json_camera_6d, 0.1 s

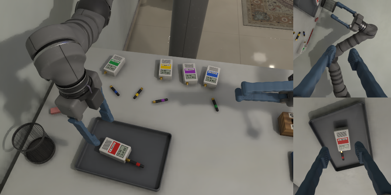R -117 76 620, 15 62 77, 40 -75 52, 56. L 234 -13 592, -100 -1 3, -2 -31 -95, 28. Camera 680, -1 -57 -82
{"right": {"position": [-0.117, 0.076, 0.620], "rotation": [-0.903, -0.232, 0.361, 0.402, -0.753, 0.521], "gripper": 0.056}, "left": {"position": [0.234, -0.013, 0.592], "rotation": [-0.016, 0.950, -0.311, -0.025, -0.311, -0.950], "gripper": 0.028}}

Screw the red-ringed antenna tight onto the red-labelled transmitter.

{"done": true}
